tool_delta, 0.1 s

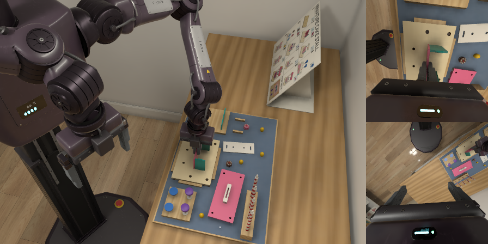R -176 594 402, 0 100 0, 70 0 72, 110. L 28 1040 749, 0 100 0, 97 0 -24, 3. Base. Camera 1114, -2 76 65, 100 2 0

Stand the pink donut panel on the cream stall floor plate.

R500500500 L500500503500500500512 B500500500
